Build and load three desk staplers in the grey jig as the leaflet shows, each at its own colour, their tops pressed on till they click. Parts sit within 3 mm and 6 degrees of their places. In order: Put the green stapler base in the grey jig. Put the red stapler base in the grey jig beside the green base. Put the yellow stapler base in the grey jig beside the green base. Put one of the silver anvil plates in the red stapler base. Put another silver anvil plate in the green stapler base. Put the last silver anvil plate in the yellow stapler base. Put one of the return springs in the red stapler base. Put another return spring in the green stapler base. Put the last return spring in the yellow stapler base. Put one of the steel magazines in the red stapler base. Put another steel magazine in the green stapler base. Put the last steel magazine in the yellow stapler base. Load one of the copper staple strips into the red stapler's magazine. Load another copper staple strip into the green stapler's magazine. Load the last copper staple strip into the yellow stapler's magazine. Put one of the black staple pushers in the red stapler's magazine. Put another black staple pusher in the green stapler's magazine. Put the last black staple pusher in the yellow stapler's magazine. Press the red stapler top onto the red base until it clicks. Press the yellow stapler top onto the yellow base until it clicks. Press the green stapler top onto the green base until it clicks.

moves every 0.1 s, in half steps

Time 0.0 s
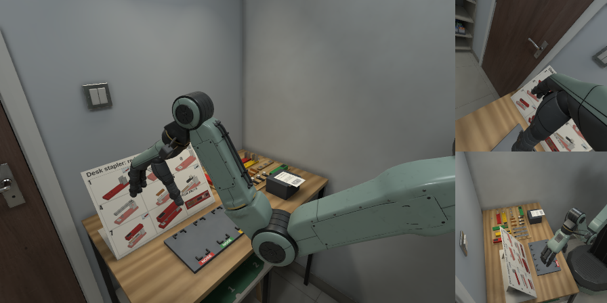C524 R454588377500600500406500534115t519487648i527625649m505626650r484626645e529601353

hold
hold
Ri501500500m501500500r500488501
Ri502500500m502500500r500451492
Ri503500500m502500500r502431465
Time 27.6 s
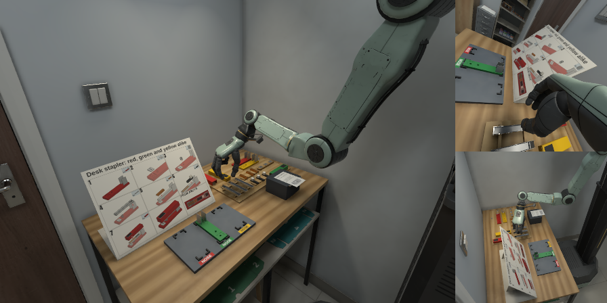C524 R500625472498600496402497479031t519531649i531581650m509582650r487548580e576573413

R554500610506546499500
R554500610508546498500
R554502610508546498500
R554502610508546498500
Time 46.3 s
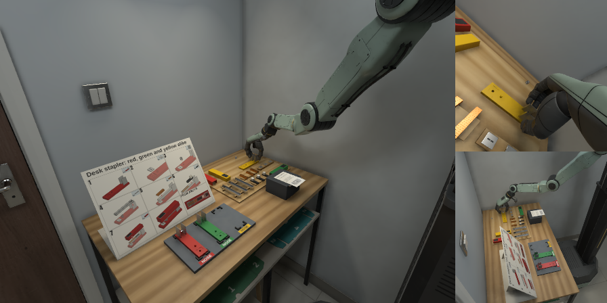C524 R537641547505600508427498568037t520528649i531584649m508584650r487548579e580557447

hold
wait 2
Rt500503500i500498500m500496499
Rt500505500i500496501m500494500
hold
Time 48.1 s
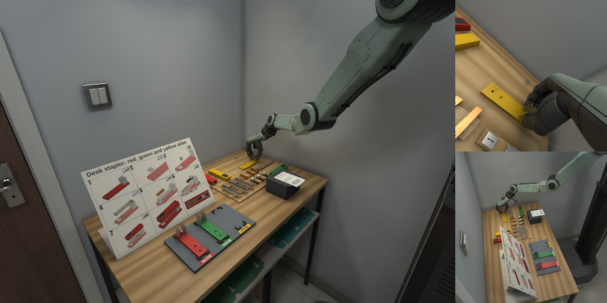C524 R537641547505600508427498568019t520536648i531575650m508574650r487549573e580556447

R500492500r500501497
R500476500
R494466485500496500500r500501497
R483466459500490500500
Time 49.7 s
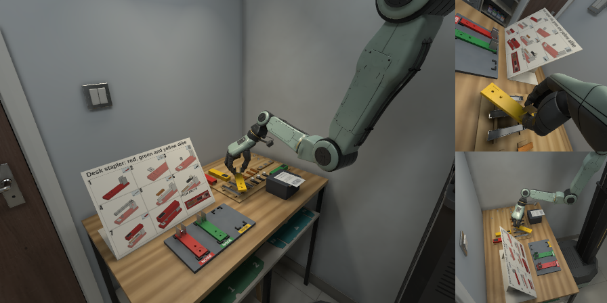C524 R509628481496599512402499481019t520536648i531575650m508575650r487551568e582575410

R454500393500450500500
R454502393500452500500
R454504391498454501500
R454506391498456501500
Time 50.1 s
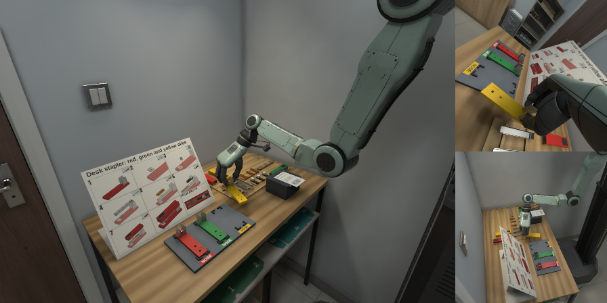C524 R500628458492599511415499448019t520536648i531575650m508575650r487551568e580576404

R455510395498458501500
R463514409498466501500
R472518431498478501500
R483524459496488502500
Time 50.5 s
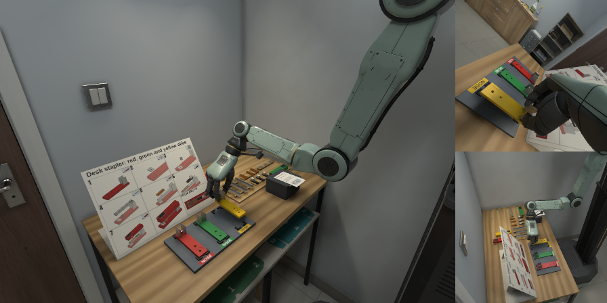C524 R492631438490599509430500428019t519536648i531575650m508575650r487551568e578577400

R492522484
R496512497
hold
hold
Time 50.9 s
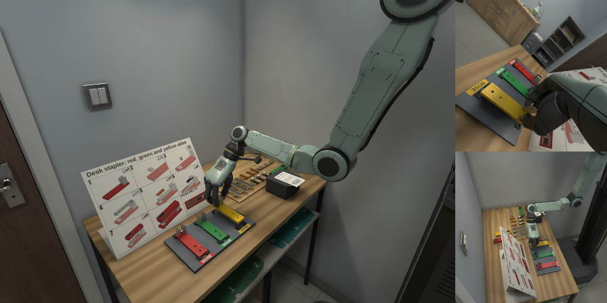C524 R490634436489599508432498427019t520536648i531575650m508575650r487551568e578577400

R499508498501500502500
R498516496501502502500
R501518497
R500514500
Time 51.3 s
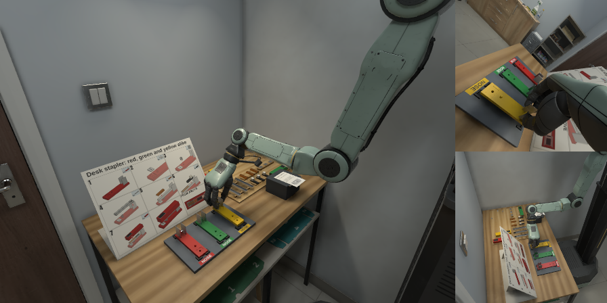C524 R490637435488599508431498428019t520536648i531575650m508575650r487551568e578577399

R500510500
R502506499
R503504496
R503502496
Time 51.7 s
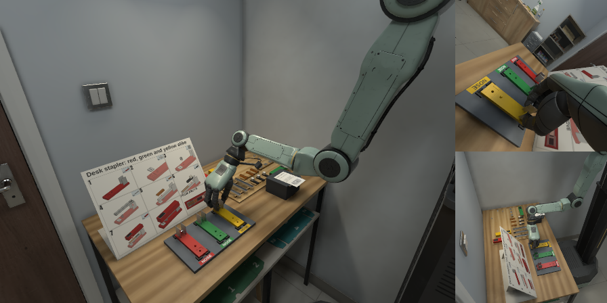C524 R490639435488599508431498428019t519536648i531575650m508575650r487551568e579577399

R502504499497498499500
R500506500495498496500
R499508503494500494500t504529489
R499508503494500494500
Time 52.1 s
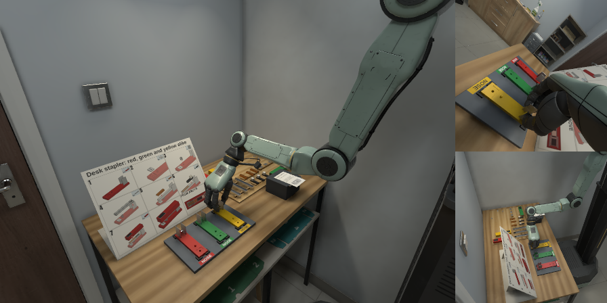C524 R490640435491599506431498427019t520537648i531575650m508575650r487551568e577577401

R498504501
R500502500
hold
hold
Rt502515496i498492498m500492497
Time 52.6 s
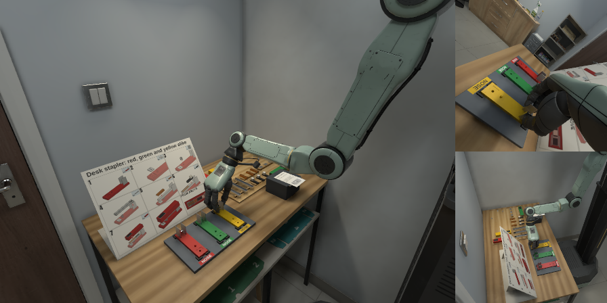C524 R490640435492600504432498427020t520536648i531575650m508575650r487551568e576576402

R500500500t499500500i500499500m500499500
Rt500499500i500501500m500501500
hold
Rt500500499i500501500m500501500
Ri500501500m500501500
Rt500496500i500505500m500505500r500500501
Rt500492500i500508499m500509499r500498506
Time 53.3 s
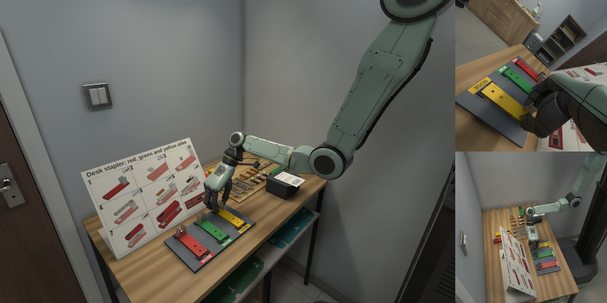C524 R490641435492600504432498427029t519532648i531580650m508580650r487551568e576576402

Rt500494501i500506500m500507500r500499506
R500498500t500498500m500503500r500499507
R500490500r500499506
R500478500t500501500r500499505
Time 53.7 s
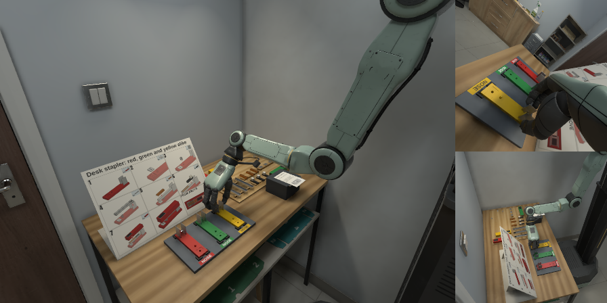C524 R490639435492600504432498427037t519528648i531584650m508585650r487549577e576576402

R500468500r500499503
R500462500
R500470500
R500482500
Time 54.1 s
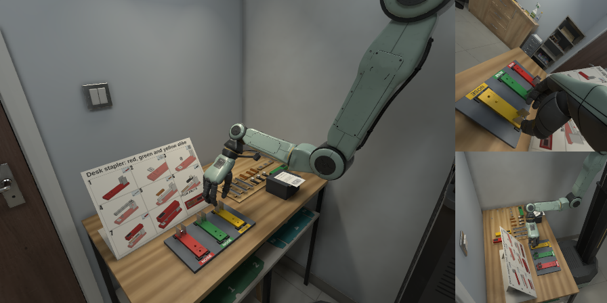C524 R490633435492600504431498427037t519528649i531584650m508585650r487548579e576576401

R500492500
hold
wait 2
Rt500497501i499504501m500497499
Rt500486502i497516502m499483488
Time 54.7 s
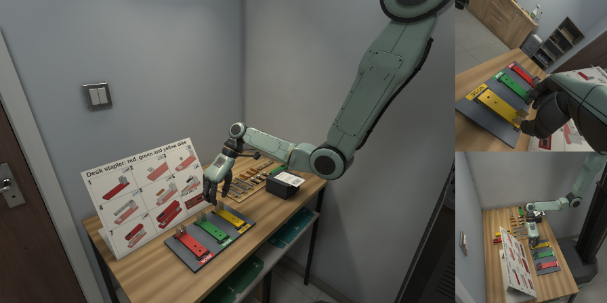C524 R490632435492600504432498427039t519526649i530587651m508582649r487548579e576576401

Rt500472501i495530501m498474469
Rt500466498i491532497m500474450
Rt500474497i493522496m500487458
Rm501496480
